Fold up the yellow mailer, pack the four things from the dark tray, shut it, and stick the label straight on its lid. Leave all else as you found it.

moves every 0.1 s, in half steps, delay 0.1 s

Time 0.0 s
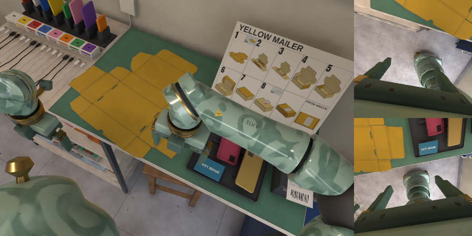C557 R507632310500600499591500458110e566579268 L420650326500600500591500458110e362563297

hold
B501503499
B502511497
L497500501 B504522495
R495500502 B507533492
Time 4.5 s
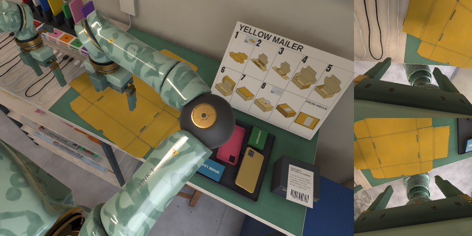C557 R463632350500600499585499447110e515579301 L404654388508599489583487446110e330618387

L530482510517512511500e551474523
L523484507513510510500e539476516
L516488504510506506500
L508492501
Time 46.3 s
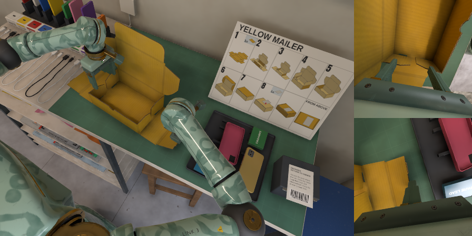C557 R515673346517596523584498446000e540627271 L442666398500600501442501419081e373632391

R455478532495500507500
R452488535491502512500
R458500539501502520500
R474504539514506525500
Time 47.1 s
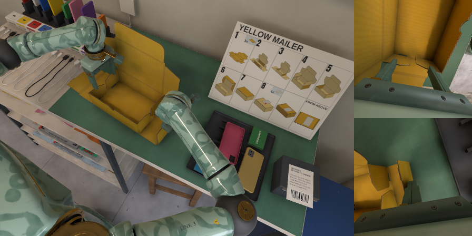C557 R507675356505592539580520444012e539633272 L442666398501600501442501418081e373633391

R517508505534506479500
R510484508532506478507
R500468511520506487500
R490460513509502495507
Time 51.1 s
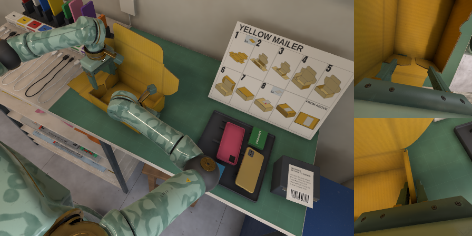C557 R489680370539582542582490444017e523638299 L442666398501600500442500418081e373633391

R507508503509500506500 L501496496
R505498504512502507500 L498474499
R502492505512500509497 L490456503500500500500
R499492504509500506500 L466466515
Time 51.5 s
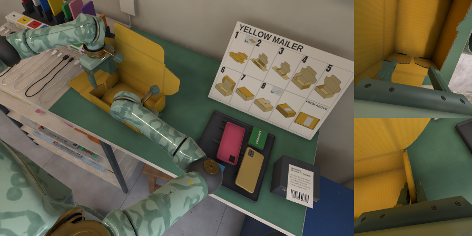C557 R490680371533583545582498443013e525639297 L441661398500600500442500418082e372628393

R499496502506500500493 L441484524
R499498502503500499487 L423496532e433508501
R500500500 L416502533e423504497
L412504536e418494495
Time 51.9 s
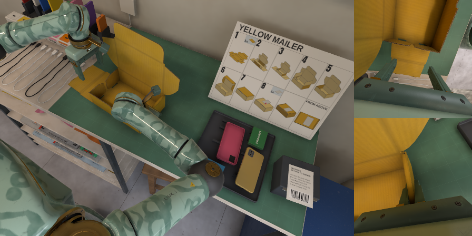C557 R489679371532582547582500443009e525639296 L427659404500600500442500418082e359627393

L418504534
L447504520
L482502508
hold
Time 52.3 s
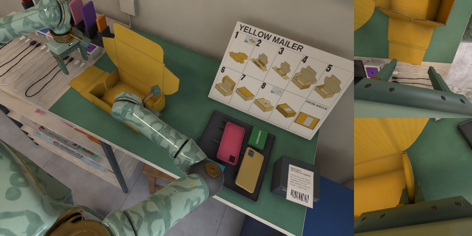C557 R489679371532582547582500443009e525639296 L415660409500600500442501418082e348626392

hold
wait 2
L499500497
R499500497 L497498497
L497498497
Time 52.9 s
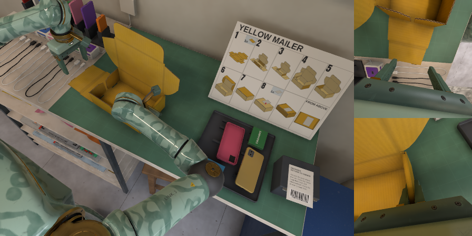C557 R489679371532582547582500443009e525639296 L415660409500600500442500418082e348626392

L499500497
hold
hold
R510496487500496500500 L496510500
R520494476502494501500 L489520500500496500495
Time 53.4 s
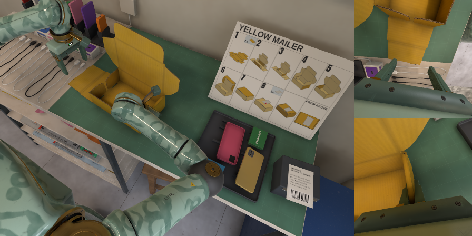C557 R489679371532582547582500443009e526639295 L415660409500600500442500418082e348627392

R530494469503494503500 L489524500500480500500
R527498470501494503500 L492524499500460500477
R517508479500496500500 L492524499500442500500
R507516492497498497515 L491524501500430500478
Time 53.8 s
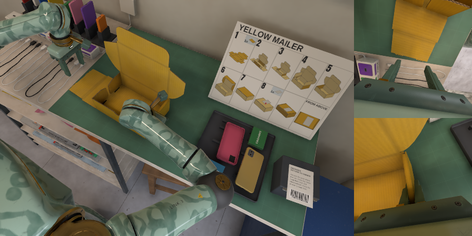C557 R495678365529582550585502447009e531639287 L413665409500600500460500408054e345628391

R500518500497500497507 L493524501501426498500
R500520500 L496526500502426501478
R500522500 L497526501502426501500e494506498
L499524502500426500491
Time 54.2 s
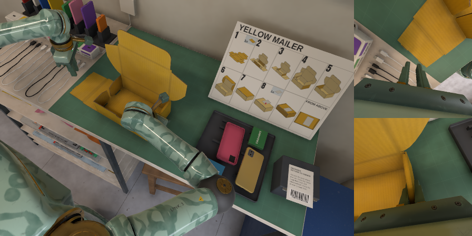C557 R495680364529582548585500448016e531639287 L412670409500600500513500401010e343628391

L497524501501426498500
L499522502501426498500
L500524500500426500500
L500524500500428500500
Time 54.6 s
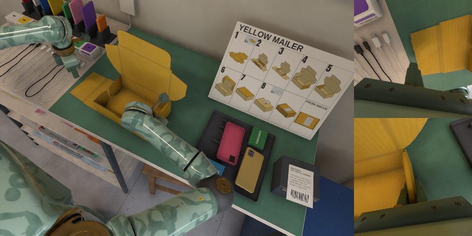C557 R495680364529583548585500447016e531639287 L411676410500600500563500423000e342628390

L499522502500450500500
L499520502500474500500
L500518500500490500500
L501516498
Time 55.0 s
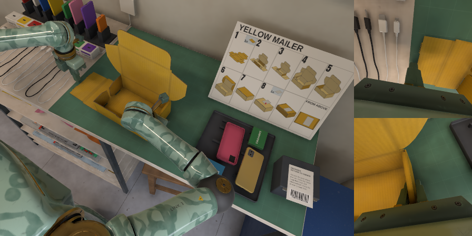C557 R495680364529583548585500447016e531639287 L411680410500600500584500446000e342629390

L500518500
L502518501
L502512501
hold
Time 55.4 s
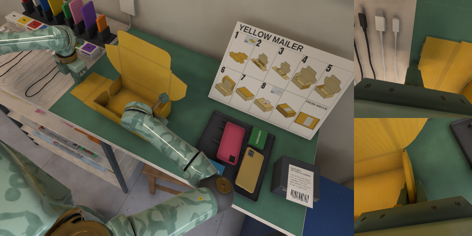C557 R495680364529583548585500447016e530639287 L411683410500600500585500447000e342630390

R502514501
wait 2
R502518501 L500506504500506500500
R502520501 L501504507500510500500
R502522501 L507504505
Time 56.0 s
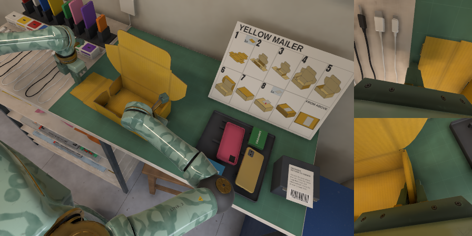C557 R495680364529583547585500447016e530639287 L411683410501600500583499444000e342630390

L513504499
L514502497
L510498497503502499500
L507494499512502492500
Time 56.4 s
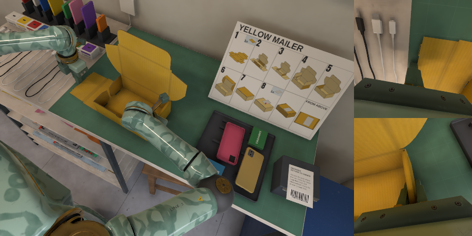C557 R495680364529583547585500447016e531639287 L412683410500600501582501443000e343630390

L508486497521500485500
L510478496530500480500
L514472493530502478500
L518466488519502484500
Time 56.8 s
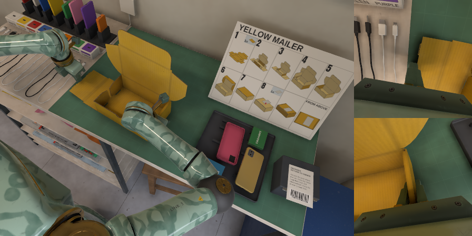C557 R495680364528583547585500448016e531639287 L413679410512597521583502444000e335631388

L524464484
L534464479
L540470475
L546476471492502503500
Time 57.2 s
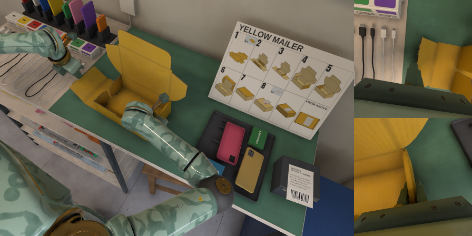C557 R495680364529583547585500448016e531639287 L417671407514596525583502444000e338627389

L549486470486500503500
L552500478482498491500
L547506491483494478500
L530520499491494468500e477542487
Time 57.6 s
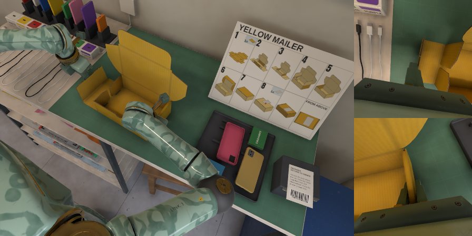C557 R495680364529583547585500448016e531639287 L427669403519597515584491446000e345628391

L512532507503496467514e454550475
L499538514516496472509
L494530519527494476511
L500508517532494478500
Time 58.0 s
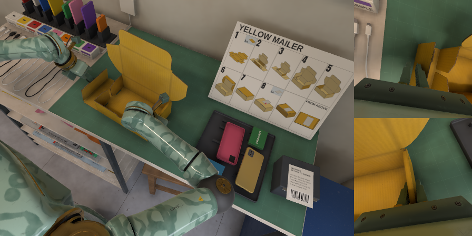C557 R495680364529583547585500448016e531639287 L427676405538589525583479448008e335636386

L506482513532494478513
L511466504522496487500
L514462497509498495508
L523460490
